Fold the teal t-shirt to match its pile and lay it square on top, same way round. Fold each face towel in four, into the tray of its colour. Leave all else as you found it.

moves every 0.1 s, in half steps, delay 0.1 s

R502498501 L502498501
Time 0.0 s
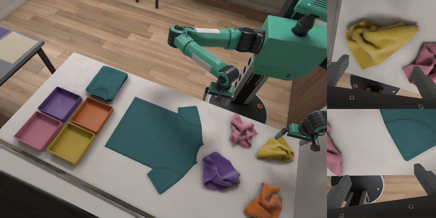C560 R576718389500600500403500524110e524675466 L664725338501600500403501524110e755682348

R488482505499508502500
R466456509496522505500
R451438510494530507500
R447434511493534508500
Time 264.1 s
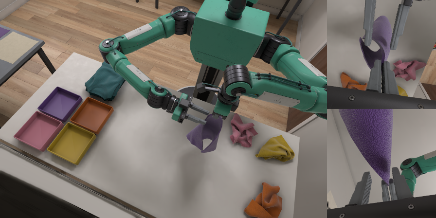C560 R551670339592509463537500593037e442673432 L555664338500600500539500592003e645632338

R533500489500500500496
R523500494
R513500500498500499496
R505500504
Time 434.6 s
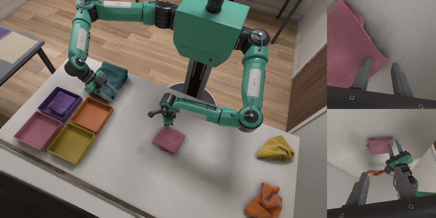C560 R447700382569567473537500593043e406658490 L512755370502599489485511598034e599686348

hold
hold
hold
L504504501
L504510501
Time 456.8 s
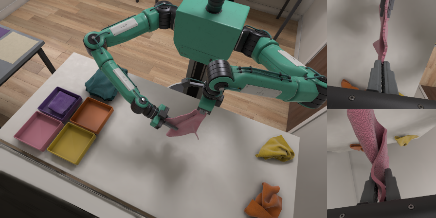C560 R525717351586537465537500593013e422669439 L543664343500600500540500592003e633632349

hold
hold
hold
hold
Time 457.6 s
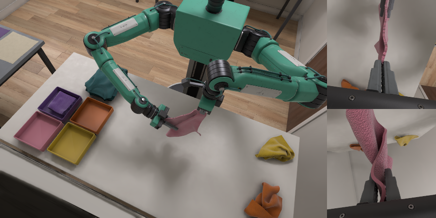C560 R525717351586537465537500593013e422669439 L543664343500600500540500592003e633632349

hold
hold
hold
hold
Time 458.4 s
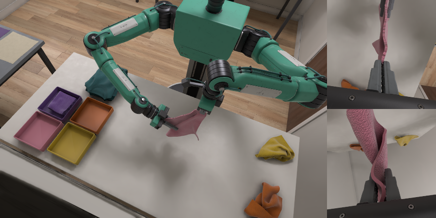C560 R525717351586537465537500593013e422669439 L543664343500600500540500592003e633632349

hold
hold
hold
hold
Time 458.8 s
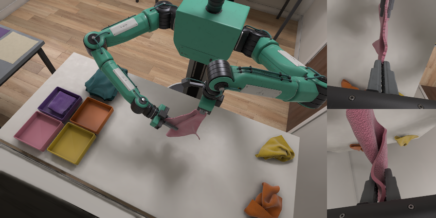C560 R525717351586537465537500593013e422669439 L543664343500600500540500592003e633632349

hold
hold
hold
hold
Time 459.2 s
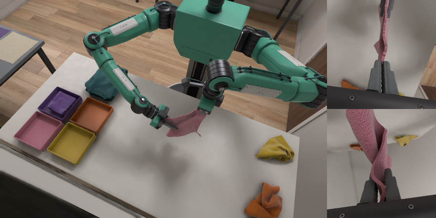C560 R525717351586537465537500593013e422669439 L543664343500600500540500592003e633632349

hold
hold
R501498502500500500504
hold
hold
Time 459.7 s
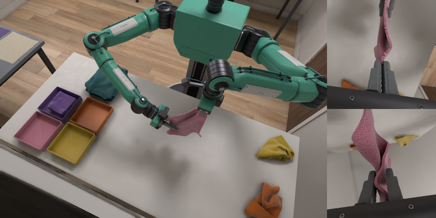C560 R525717351586537465538499593017e422669439 L543663343500600500540500592003e633631349

hold
R499496504
R489492507
R480488511
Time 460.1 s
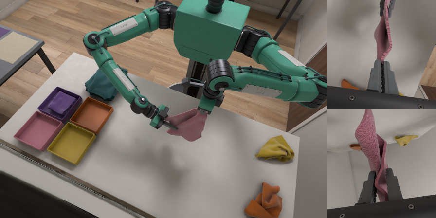C560 R524716352586537465538499593017e421669440 L543663343500600500540500592003e633631349

R476486512
R481488509
R490494505
hold
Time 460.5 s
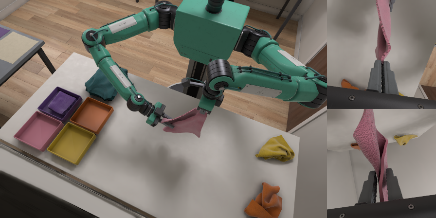C560 R520714353586537465537500593017e419668444 L543663343500600500540500592003e633631349

hold
R499498502499500502495
hold
R501498502498500499496
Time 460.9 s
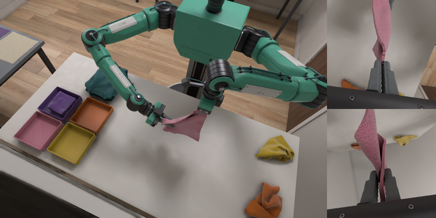C560 R520714353586538465537500593012e419668444 L543663343500600500540500592003e633631349

hold
R501498502500500500497
hold
hold
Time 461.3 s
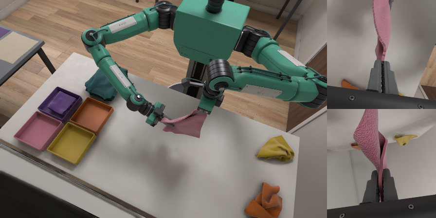C560 R520714353586538465537500593007e419668444 L543663343500600500540500592003e633631349

hold
hold
hold
hold
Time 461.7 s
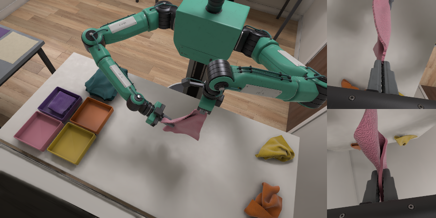C560 R520714353586538465537500593007e419668444 L543663343500600500540500592003e633631349

hold
R499498502
hold
hold
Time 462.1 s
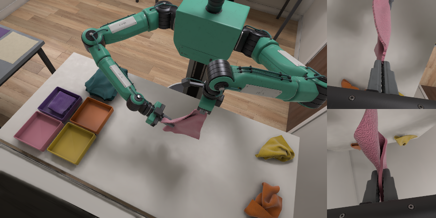C560 R520714353586538465537500593007e419668444 L543663343500600500540500592003e633631349

R500498500
hold
hold
hold
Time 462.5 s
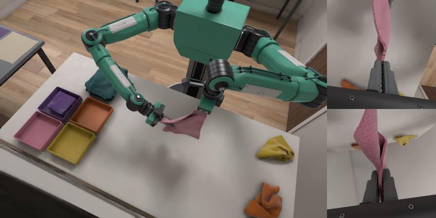C560 R520714353586538465537500593007e419668444 L543663343500600500540500592003e633631349

hold
hold
hold
hold
hold
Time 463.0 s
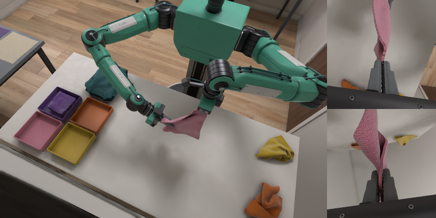C560 R520714353586538465537500593007e419668444 L543663343500600500540500592003e633631349

hold
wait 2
R501500502500500500533
hold
hold
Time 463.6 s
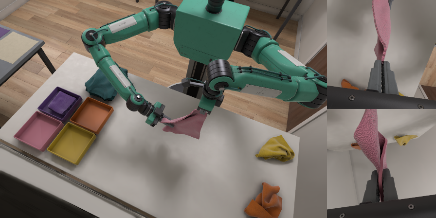C560 R520715353586538465537500593025e419668444 L543663343500600500540500592003e633631349

hold
R499496502
R492496506
R483494509
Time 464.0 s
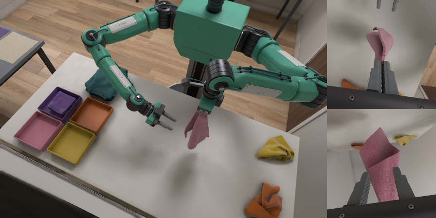C560 R520714353586538465537500593040e419668444 L543663343500600500540500592003e633631349

R478494512
R478492512e492492514
R473486513
R466478515
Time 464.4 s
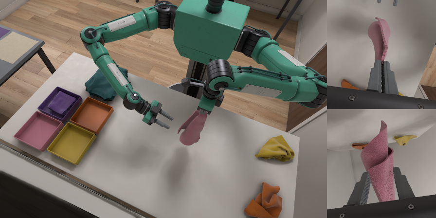C560 R514713355586538465538500593040e416666449 L543663343500600500540500592003e633631349

R463476518
R464474516
R476460510498500493500
R490442505494500486500
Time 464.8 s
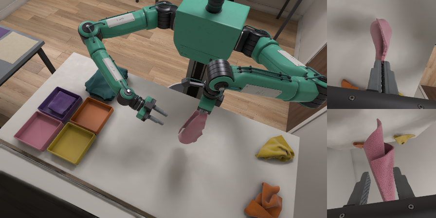C560 R507708358586537465538500593040e413665455 L543663343500600500540500592003e633631349

R497434503493500481500
R497432503493498481500
R497434503493498481500
R499434502492500483500e498510508
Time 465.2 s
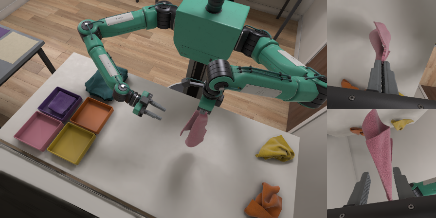C560 R506695359590524464537500593040e412668459 L543663343500600500540500592003e633631349

R509438498494500486500e501498498
R518440495495500490500
R525444493496500493500
R526444491496500493500
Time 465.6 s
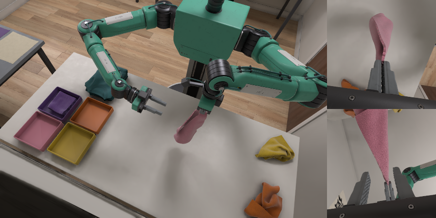C560 R508682358592515463537500593040e412667459 L543663343500600500540500592003e633631349

R523444492498500493500
R521448494498500493500
R515466498
R508488500499500498500
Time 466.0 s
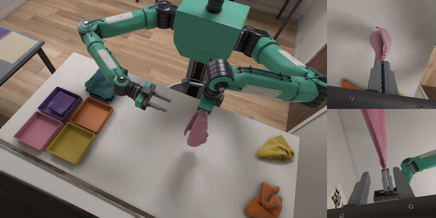C560 R512671356593509463537500593040e413665456 L543663343500600500540500592003e633631349

hold
hold
hold
hold
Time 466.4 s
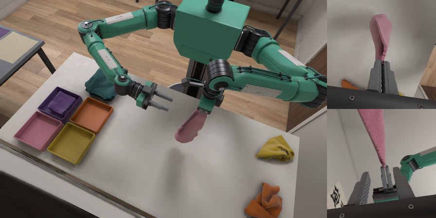C560 R513671356593509463537500593040e413665456 L543663343500600500540500592003e633631349

hold
hold
hold
hold
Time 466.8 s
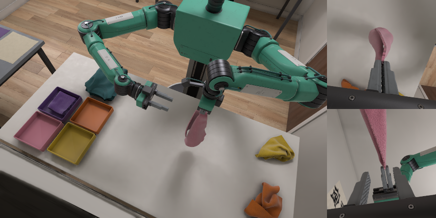C560 R513671356593509463537500593040e413665456 L543663343500600500540500592003e633631349

hold
hold
hold
hold
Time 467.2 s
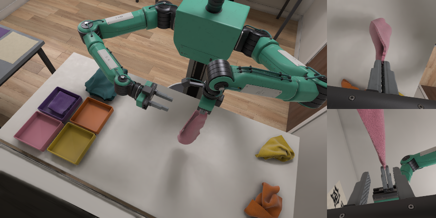C560 R513671356593509463537500593040e413665456 L543663343500600500540500592003e633631349

hold
hold
hold
hold
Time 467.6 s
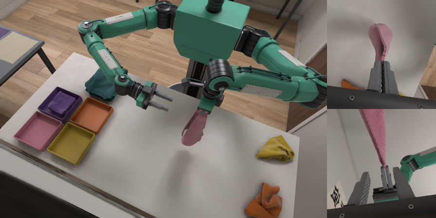C560 R513671356593509463537500593040e413665456 L543663343500600500540500592003e633631349

hold
hold
hold
hold
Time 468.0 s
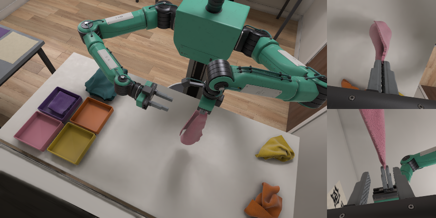C560 R513671356593509463537500593040e413665456 L543663343500600500540500592003e633631349

hold
hold
hold
hold
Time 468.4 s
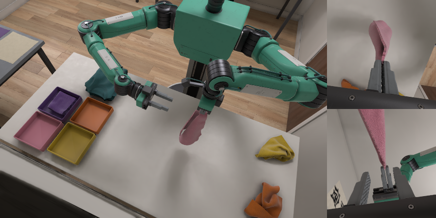C560 R513671356593509463537500593040e413665456 L543663343500600500540500592003e633631349

hold
hold
hold
hold
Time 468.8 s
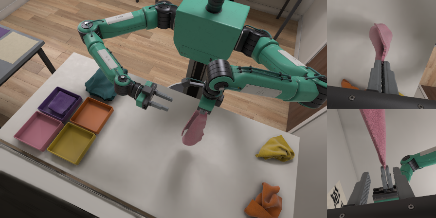C560 R513671356593509463537500593040e413665456 L543663343500600500540500592003e633631349

hold
hold
hold
hold
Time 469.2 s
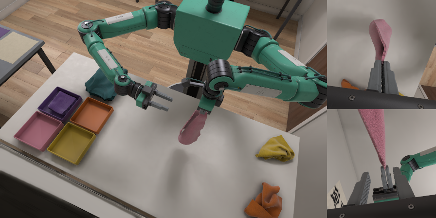C560 R513671356593509463537500593040e413665456 L543663343500600500540500592003e633631349

hold
hold
hold
hold
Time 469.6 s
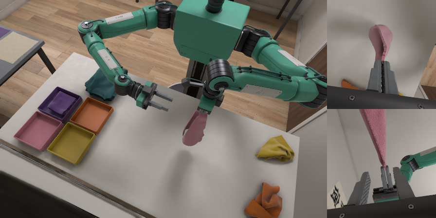C560 R513671356593509463537500593040e413665456 L543663343500600500540500592003e633631349

hold
hold
hold
hold
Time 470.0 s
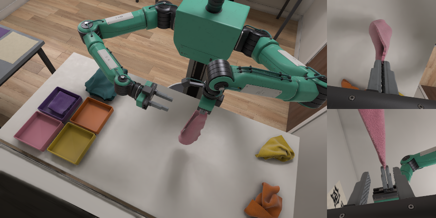C560 R513671356593509463537500593040e413665456 L543663343500600500540500592003e633631349

hold
hold
hold
hold
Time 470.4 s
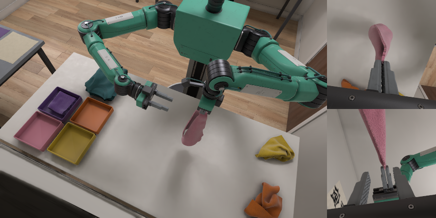C560 R513671356593509463537500593040e413665456 L543663343500600500540500592003e633631349

hold
hold
hold
hold
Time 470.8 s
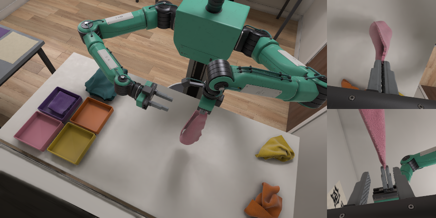C560 R513671356593509463537500593040e413665456 L543663343500600500540500592003e633631349

hold
hold
hold
hold
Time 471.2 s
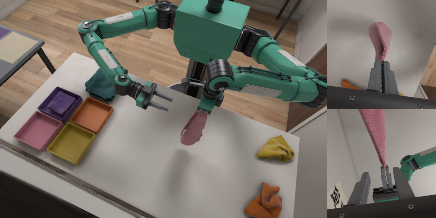C560 R513671356593509463537500593040e413665456 L543663343500600500540500592003e633631349

hold
hold
hold
hold
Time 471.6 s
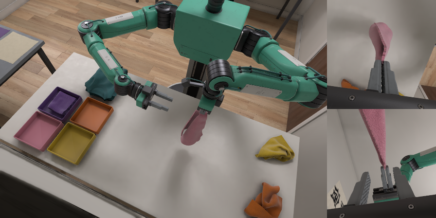C560 R513671356593509463537500593040e413665456 L543663343500600500540500592003e633631349

hold
hold
R518496495500500500496
R537494488
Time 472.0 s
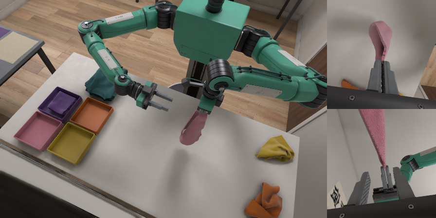C560 R513671356593509463537500593040e413665455 L543663343500600500540500592003e633631349

R548494485500500500497
R550494486500500500495
R548494487500500500496e517488463
R546492486500500500495e520488462
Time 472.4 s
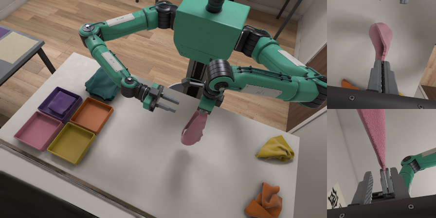C560 R522670352593509463537500593029e417664447 L543663343500600500540500592003e633631349

R546492486
R543494488
R539496489
R533498489499502502497
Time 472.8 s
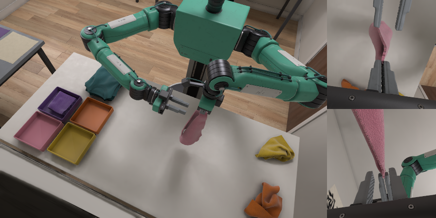C560 R531669349593509464537499593026e421663440 L543663343500600500540500592003e633631349

R528498491
R528498491
R528498491
R528498491500500500495
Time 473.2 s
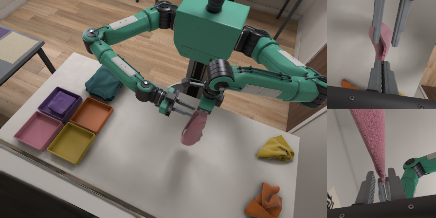C560 R538669346592509463537500593023e424662435 L543663343500600500540500592003e633631349

R518498495
R511498499500500500496
hold
hold
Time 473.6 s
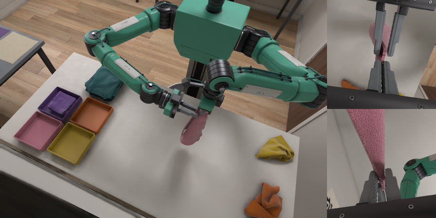C560 R541669345592509463537500593014e426662433 L543663343500600500540500592003e633631349

R499498502498500499495
hold
R499500502
hold
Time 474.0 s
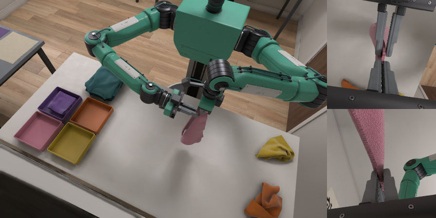C560 R541669345592509463537500593009e426662433 L543663343500600500540500592003e633631349

hold
R501502502
R501506502
R499512502
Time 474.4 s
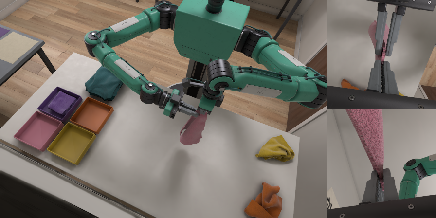C560 R541670345592509463537500593009e426663433 L543663343500600500540500592003e633631349

R499516502
R498520501
R498520501
R498520501
